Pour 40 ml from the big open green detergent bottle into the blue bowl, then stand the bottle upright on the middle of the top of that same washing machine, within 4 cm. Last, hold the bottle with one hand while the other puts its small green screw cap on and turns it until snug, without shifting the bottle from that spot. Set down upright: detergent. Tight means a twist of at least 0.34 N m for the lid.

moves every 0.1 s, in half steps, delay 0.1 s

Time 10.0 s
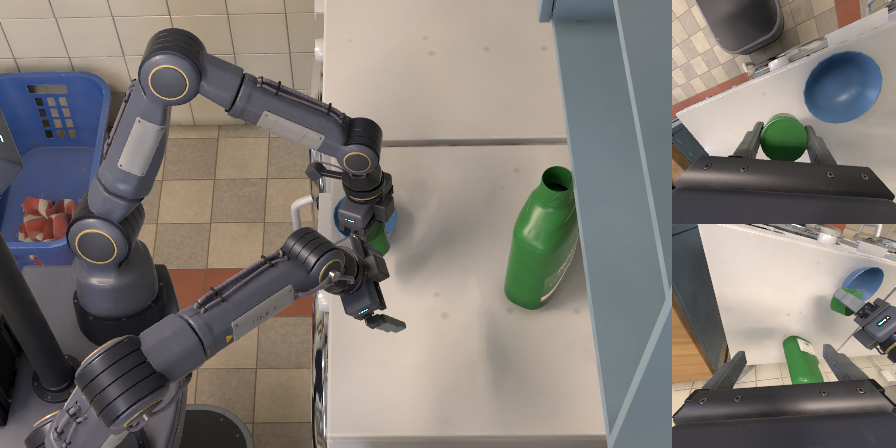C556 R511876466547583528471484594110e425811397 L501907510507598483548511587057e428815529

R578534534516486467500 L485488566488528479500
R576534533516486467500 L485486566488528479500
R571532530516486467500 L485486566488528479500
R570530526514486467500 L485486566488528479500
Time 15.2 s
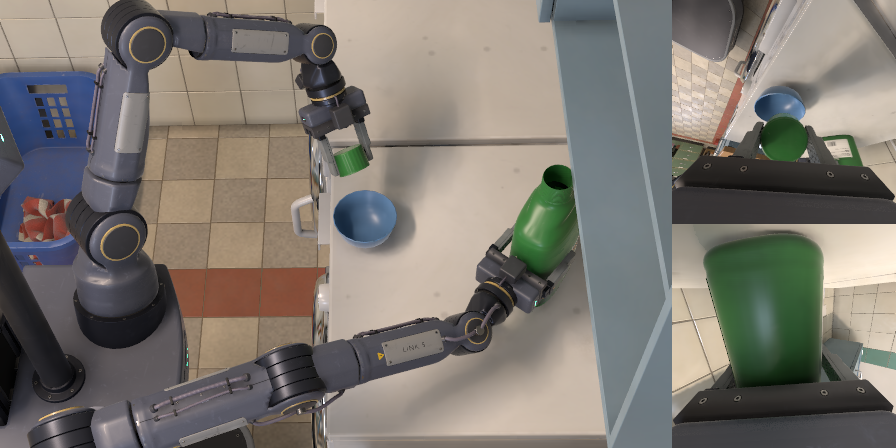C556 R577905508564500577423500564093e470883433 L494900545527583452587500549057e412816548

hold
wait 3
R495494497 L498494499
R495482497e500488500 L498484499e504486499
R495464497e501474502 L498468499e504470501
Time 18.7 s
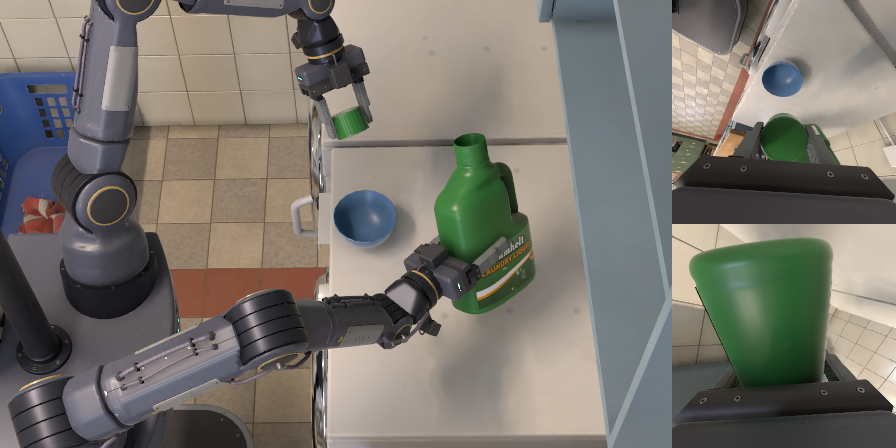C556 R546890501571503570437547562090e465828425 L494874546527583451587500549057e412790548

R429510483477506469500
R426510481477506469500
R427508485479504469500
R434510485477504469500
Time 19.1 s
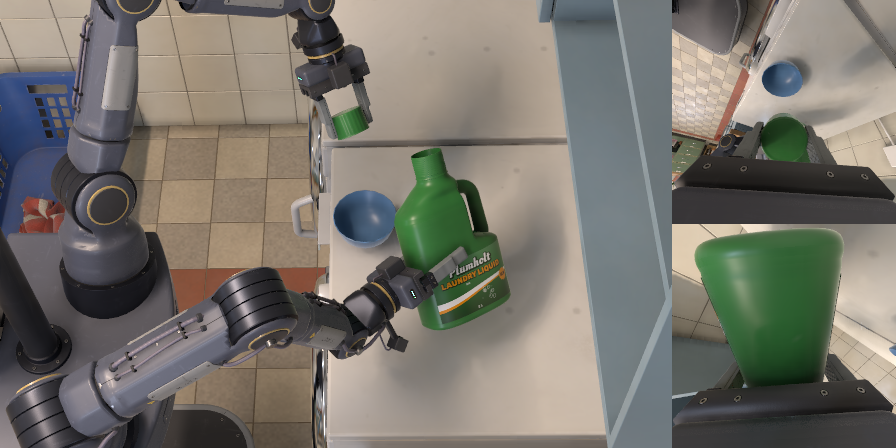C556 R531895497575502566450567555090e462824431 L494874546527583451587500549057e412790548

R446510492477502471500
R459512495477500471500
R477512498480500472500
R491512498480500474500
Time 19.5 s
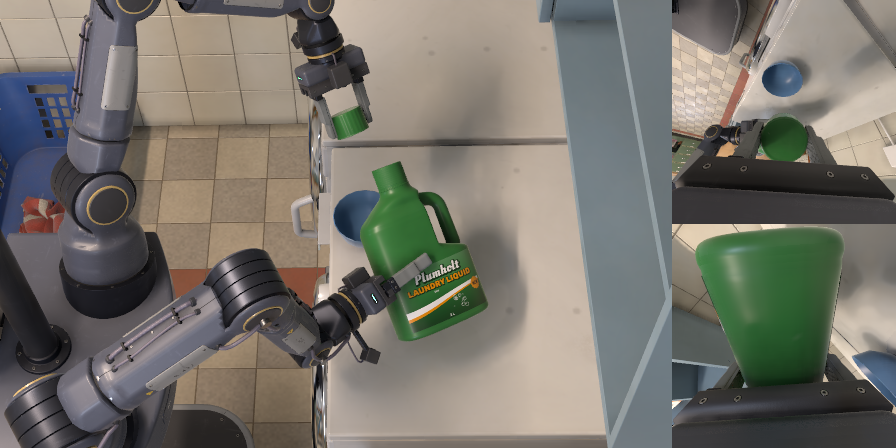C556 R519899495577500564465583543090e459825438 L494874546527583451587500549057e412790548

R499510498479500477500
R502510493479500477500
R502508493481500478500
R503506495486500481500
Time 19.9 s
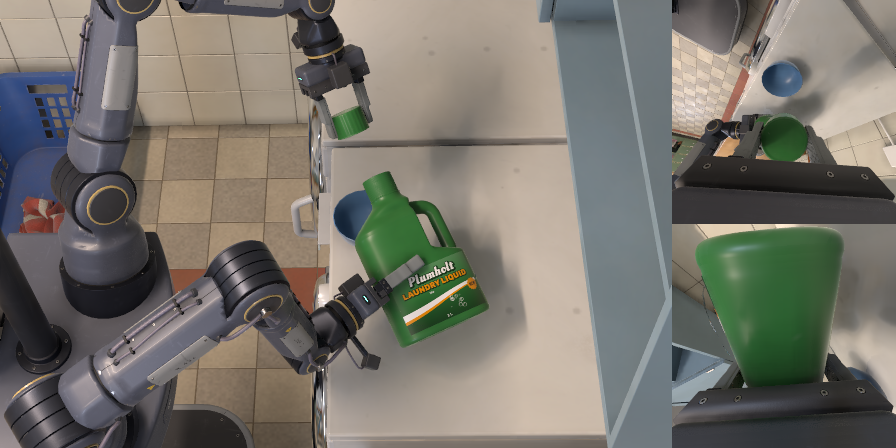C556 R519904494577499563477593529090e459829443 L494874546527583452587500549057e412790548

R501502496489500484500
R499500496492500486500
R497496497495500489500
hold
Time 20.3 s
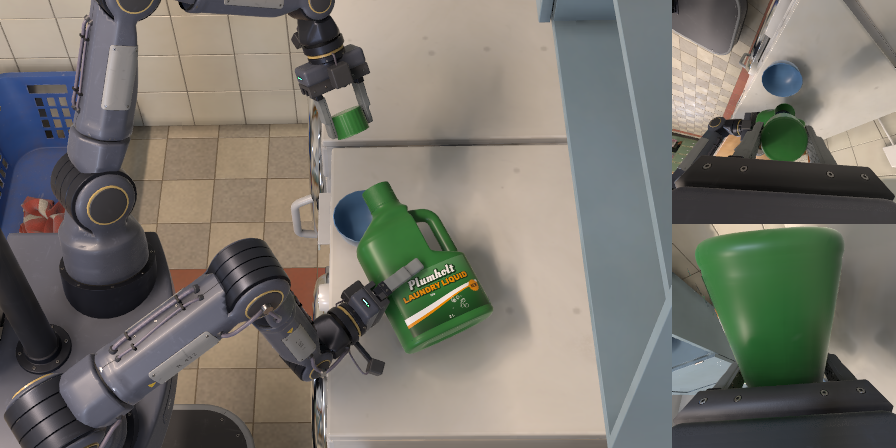C556 R520907494577499564484597521090e459832446 L494874546527583452587500549057e412790548

R499490496500500492500
hold
R499490498500500494500
hold
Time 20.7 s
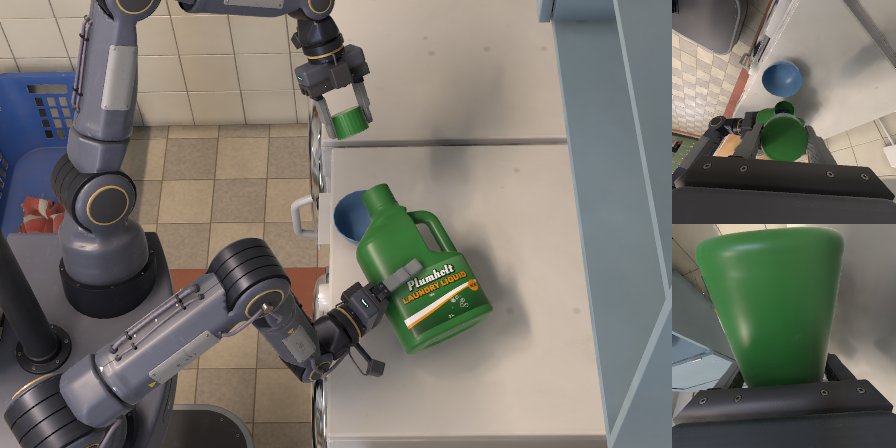C556 R520908493577499564486597519090e459832446 L494874546527583452587500549057e412790548

hold
hold
hold
R498486499
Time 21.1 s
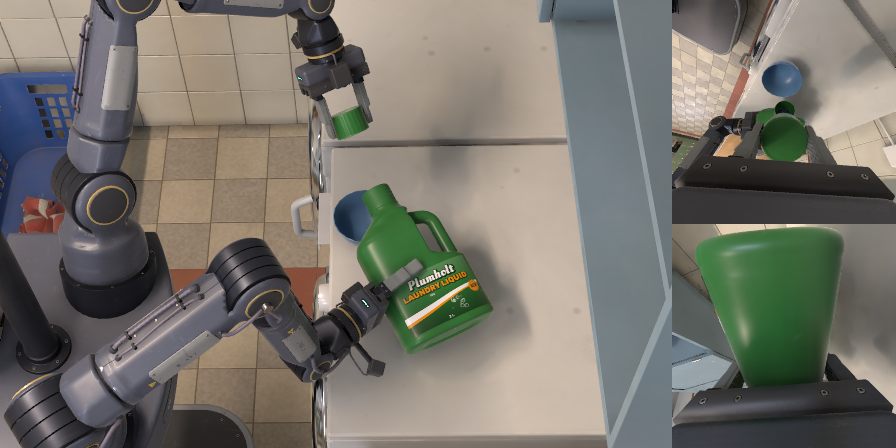C556 R520908494577499564486597519090e459832446 L494874546527583451587500549057e412790548

hold
hold
hold
R499486496500500492500
R499482496497500490500
